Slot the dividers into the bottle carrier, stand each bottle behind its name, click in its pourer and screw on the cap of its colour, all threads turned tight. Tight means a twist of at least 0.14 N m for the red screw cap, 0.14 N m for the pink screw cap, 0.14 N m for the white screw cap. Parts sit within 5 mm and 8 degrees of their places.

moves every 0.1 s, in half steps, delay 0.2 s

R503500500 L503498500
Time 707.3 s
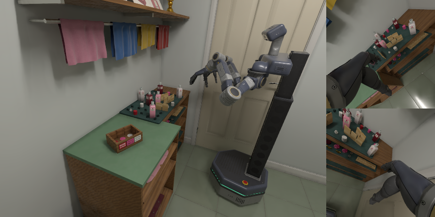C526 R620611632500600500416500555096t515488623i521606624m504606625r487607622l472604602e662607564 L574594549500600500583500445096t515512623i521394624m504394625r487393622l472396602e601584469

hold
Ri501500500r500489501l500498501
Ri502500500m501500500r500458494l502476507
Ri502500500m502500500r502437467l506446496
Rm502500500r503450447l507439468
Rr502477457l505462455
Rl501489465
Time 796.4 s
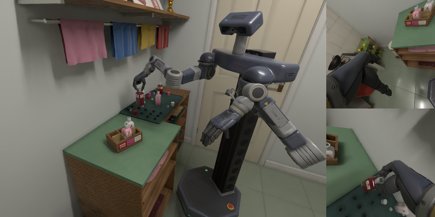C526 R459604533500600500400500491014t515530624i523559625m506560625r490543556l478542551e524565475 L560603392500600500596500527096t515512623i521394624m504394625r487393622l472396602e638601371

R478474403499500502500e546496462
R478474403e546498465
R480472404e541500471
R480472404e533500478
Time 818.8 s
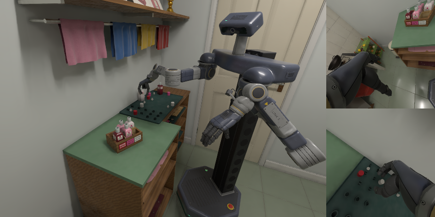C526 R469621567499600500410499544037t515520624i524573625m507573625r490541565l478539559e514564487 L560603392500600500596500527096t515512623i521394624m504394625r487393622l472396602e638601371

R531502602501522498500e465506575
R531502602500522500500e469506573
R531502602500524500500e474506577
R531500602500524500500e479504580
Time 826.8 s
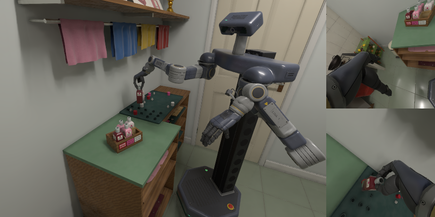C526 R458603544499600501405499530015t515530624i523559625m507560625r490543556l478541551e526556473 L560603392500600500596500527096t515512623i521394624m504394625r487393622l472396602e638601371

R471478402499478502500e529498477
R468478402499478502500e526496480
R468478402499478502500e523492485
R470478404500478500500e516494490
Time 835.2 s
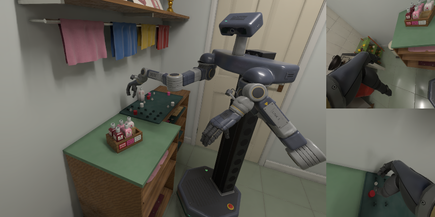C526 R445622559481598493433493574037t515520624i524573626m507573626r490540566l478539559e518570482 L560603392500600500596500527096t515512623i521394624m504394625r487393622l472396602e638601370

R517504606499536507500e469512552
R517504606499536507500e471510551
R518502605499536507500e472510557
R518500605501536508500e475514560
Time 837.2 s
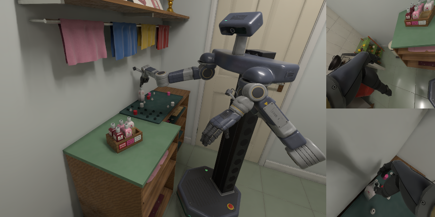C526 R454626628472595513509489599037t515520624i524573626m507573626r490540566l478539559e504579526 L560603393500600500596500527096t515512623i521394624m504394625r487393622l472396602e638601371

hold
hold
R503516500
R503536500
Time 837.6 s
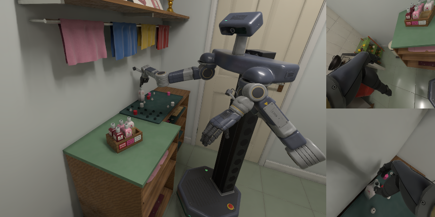C526 R454625628472595513509489599037t515520624i524573626m507573626r490540566l478539559e504580526 L560603393500600500596500527096t515512623i521394624m504394625r487393622l472396602e638601371

R502544501499500502500
R502540501
R502524501
hold
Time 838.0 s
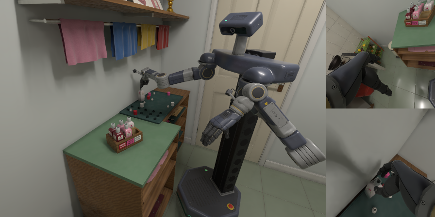C526 R454633628472595513509489599037t515520624i524573626m507573626r490540566l478539559e505584526 L560603393500600500596500527096t515512623i521394624m504394625r487393622l472396602e638601371

hold
hold
Rt500505500i500494500m500494500
R501500498
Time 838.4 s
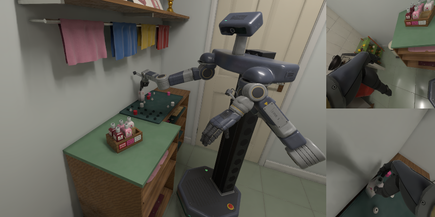C526 R454635628472595513509489599037t515520624i524573626m507573626r490540566l478539559e505585527 L560603393500600500596500527096t515512623i521394624m504394625r487393622l472396602e638601371

Rt500505500i500493500m500494500
Rt500505500i500493500m500494500
Rt500504500i500493500m500494500
Rt500505500i500493500m500494500
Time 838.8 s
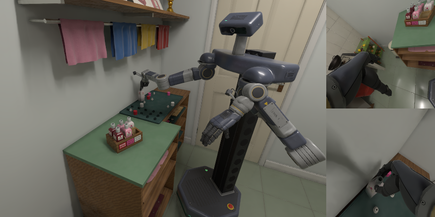C526 R454635628472595513509489599025t515526624i524566626m507567626r490540566l478539559e505585527 L560603393500600500596500527096t515512623i521394624m504394625r487393622l472396602e638601371

Rt500505500
Rt500503499i499496499m499497499
Rt500510497i498494497m499495497r500500498l501501498
Rt501517494i498491496m499492495r500500497
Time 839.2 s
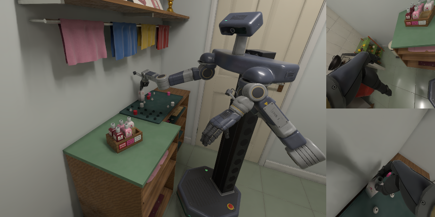C526 R454635628472595513509489599017t515529625i525561627m507562626r490540566l478539559e505585527 L560603393500600500596500527096t515512623i521394624m504394625r487393622l472396602e638601371

R502488494t502519494i498491497m500491496l501500497e497490495
R504468485500496500500i498490497r500500497l501500497e494476482
R505450463500490500500r500500497e494468459
R506440433500482500500r500500497l500500498e500464430
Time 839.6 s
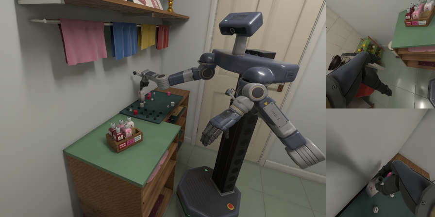C526 R454634627472595512509490599015t515530624i524560625m506561625r490540563l479539557e504583525 L560603393500600500596500527096t515512623i521394624m504394625r487393622l472396602e638601371

R507444408502478501500r500500497l500500498e506464413
R508456398500476500500e514466409
R506466397498474499500r500501497l500501498e522472412
R506470397498472499500e527474419
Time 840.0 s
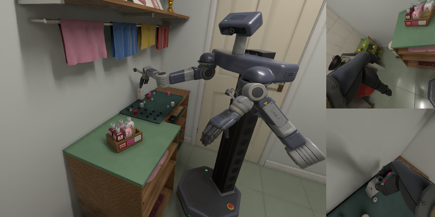C526 R455623611470595509495489599015t515530624i524559626m507561625r490540560l479539554e506575507 L560603393500600500596500527096t515512623i521394624m504394625r487393622l472396602e638601371

R506472397498472499500e532474423
R506474397500472497500r500501499l500501499e536476426
R506474397500472497500e541480430
R506472397498474499500e546482434
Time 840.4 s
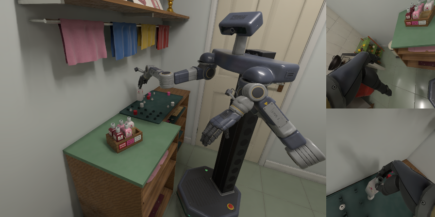C526 R456617587470595502474490596015t515530624i524559626m507561625r490541557l479540552e513570489 L560603393500600500596500527096t515512623i521394624m504394625r487393622l472396602e638601371

R506472397498474499500t502519494r499501499l500501499e550480435
R506474397500472497500e553480437
R506476397500472497500e556482447
R506472397498472499500e559482450
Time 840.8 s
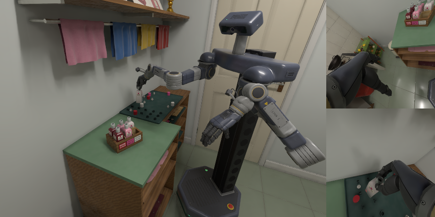C526 R457612564472596496455490589015t515530624i524559626m507561625r490542556l478542551e524566475 L560603393500600500596500527096t515512623i521394624m504394625r487393622l472396602e638601370

R506472397498472499500e560484454
R505476399500474497500e558486460
R505474399501474498500e559486465
R505472399500472500500e558484470
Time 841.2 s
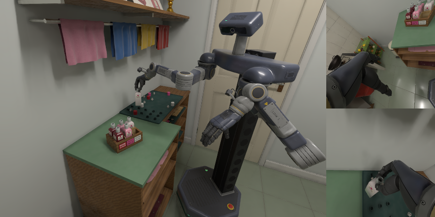C526 R458607540475596490437491577015t515530624i523559626m507561625r490542556l478542551e538563464 L560603392500600500596500527096t515512623i521394624m504394625r487393622l472396602e638601370

R505474399498472499500e558482472
R505474399500474497500e553484479
R505474399500474497500e551488482
R505474399501472498500e548490485
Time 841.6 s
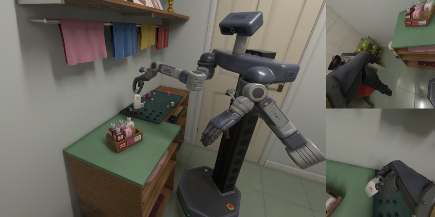C526 R459602517478597486422491562015t515530624i523559626m507561625r490542556l478542551e551560458 L560603392500600500596500527096t515512623i521394624m504394625r487393622l472396602e638601370

R506474397500472500500e546490488
R505474396500472500500e540488491
R505476399498472499500e533490494
R505482399498474499500e527494496
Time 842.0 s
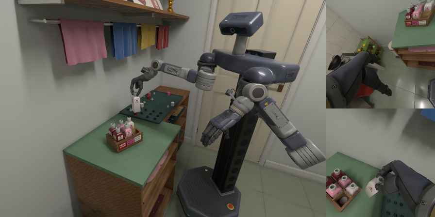C526 R460596491483597482410492542015t515530624i523559626m507561625r490542556l478542551e562557455 L560603392500600500596500527096t515512623i521394624m504394625r487393622l472396602e638601371

R504492413500478500500e524498496
R505504437500482500500e518502497
R503508464499488502500
hold
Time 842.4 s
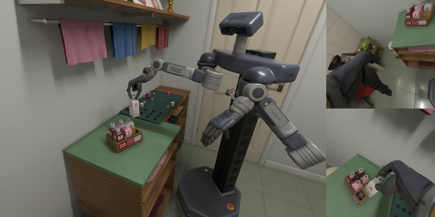C526 R461594472486597480404492528015t515530624i523559626m507561625r490542556l478542551e567557454 L560603392500600500596500527096t515512623i521394624m504394625r487393622l472396602e638601370

R502498501
hold
hold
hold
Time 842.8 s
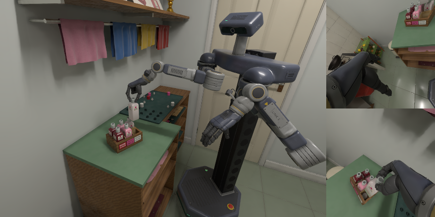C526 R461595469487597479403492524015t515530624i523559626m507561625r490542556l478542551e568558454 L560603392500600500596500527096t515512623i521394624m504394625r487393622l472396602e638601370

R502498504
R502498507
hold
hold
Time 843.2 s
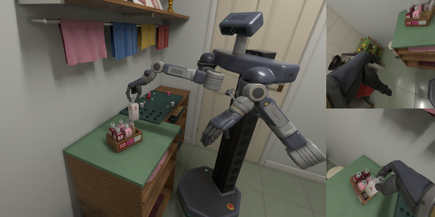C526 R461596469487597479403492524015t515530624i523559626m507561625r490542556l478542551e568558454 L560603392500600500596500527096t515512623i521394624m504394625r487393622l472396602e638601370

hold
R503514503
R502534501498500499500
R502556501498502499500e498526499
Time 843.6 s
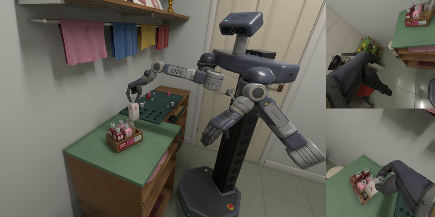C526 R461596469486597479403492524015t515530624i523559626m507561625r490542556l478542551e568559454 L560603392500600500596500527096t515512623i521394624m504394625r487393622l472396602e638601370

R500568503499502502500e500532497
R502560501
R503542503497500500500
R503520503
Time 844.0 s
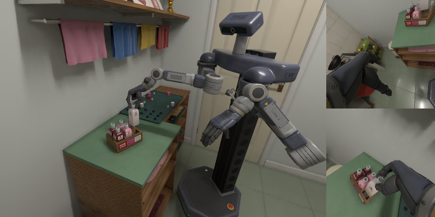C526 R461611469486597478404492525015t515530624i523559626m507561625r490542556l478542551e568565454 L560603392500600500596500527096t515512623i521394624m504394625r487393622l472396602e638601370

R502504504
hold
hold
R506498502
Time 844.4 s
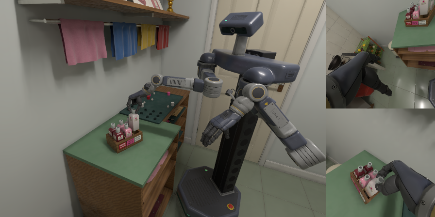C526 R461614469487596477404493525015t515530624i523559626m507561625r490542556l478542551e568567454 L560603392500600500596500527096t515512623i521394624m504394625r487393622l472396602e638601370

R507502501502502501500
R506506502
R503508503
R502510504
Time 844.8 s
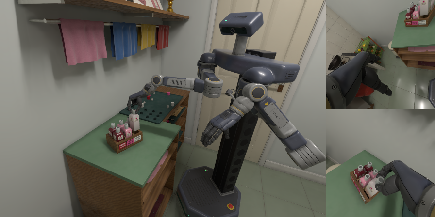C526 R462615469486597478404492526015t515530624i523559626m507561625r490542556l478542551e569568454 L560603392500600500596500527096t515512623i521394624m504394625r487393622l472396602e638601370

R500508503
R496506502
R492506504
R493510505
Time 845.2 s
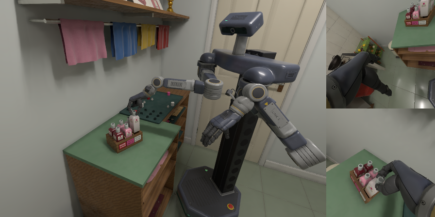C526 R461617469486597478404492526015t515530624i523559626m507561625r490542556l478542551e569570454 L560603392500600500596500527096t515512623i521394624m504394625r487393622l472396602e638601370

R497512503
R503516503e500502500
R506520502
R506530502
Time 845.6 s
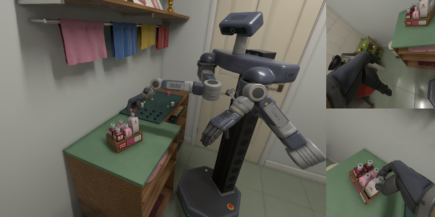C526 R460621469486597478404492526015t515530624i523559626m507561625r490542556l478542551e567571454 L560603392500600500596500527096t515512623i521394624m504394625r487393622l472396602e638601370

R506538502
R503542503
R502540504
R502530504
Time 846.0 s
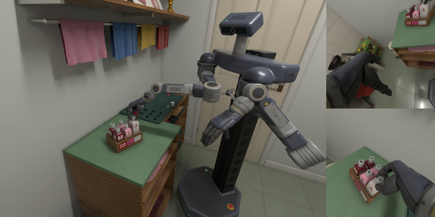C526 R461628469486597478404492526015t515530624i523559626m507561625r490542556l478542551e568576455 L560603392500600500596500527096t515512623i521394624m504394625r487393622l472396602e638601370

R503514503
R502504501
hold
Rt503519494i499492497r500501500
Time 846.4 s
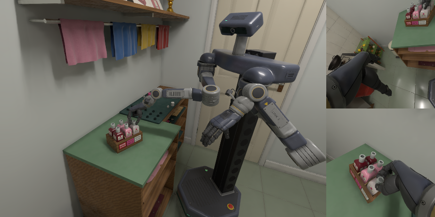C526 R461634469486597478404492526015t515530624i523559626m507561625r490542556l478542551e568579455 L560603392500600500596500527096t515512623i521394624m504394625r487393622l472396602e638601370

hold
hold
hold
Rt501510498i499496499m499495499
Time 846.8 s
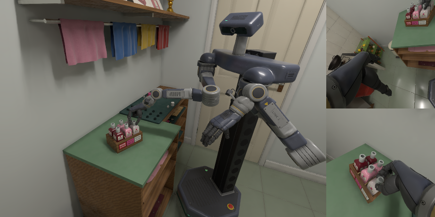C526 R461634469486597478404492526015t515530624i524559625m507561625r490543556l478542551e568579455 L560603392500600500596500527096t515512623i521394624m504394625r487393622l472396602e638601370

Rt499500500i499500500m500499500
Rt500498500i500501500m500501500
R503500503t500498500i500503500m501503500
Rt501497500i500504500m500504500
